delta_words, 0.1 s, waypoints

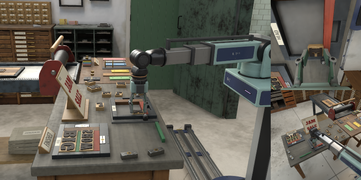R 26 492 1177, 0 100 0, 99 0 13, 47. Camera 1395, 1 32 95, 100 -3 0

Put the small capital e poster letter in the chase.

R right 0 tipaway 0 open 10
